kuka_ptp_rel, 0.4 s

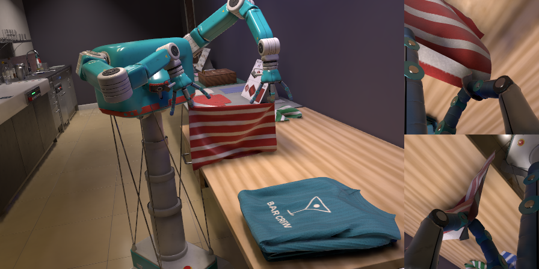R joints 74 35 -59 130 73 -94 -40, 331 -43 1066, 21 22 -95, -81 58 -5, 0, tips 0 -7 120, 83 0 119, 0 3 119, -75 0 122. L joints 121 42 -141 88 -38 46 161, 518 234 1035, 3 -3 -100, -65 76 -4, 0, tips 0 3 118, 83 0 119, 0 -5 120, -75 0 122. Torso joints 521. Base. Camera 1358 -986 1357, -69 66 -29, 71 70 -11

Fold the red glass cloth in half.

R: PTP_REL {A1 -3.13, A2 4.00, A3 -2.94, A4 -2.37, A5 -5.06, A6 2.87, A7 -6.51}
L: PTP_REL {A1 -5.95, A2 -4.67, A3 2.53, A4 -8.25, A5 0.85, A6 -1.69, A7 -1.12}
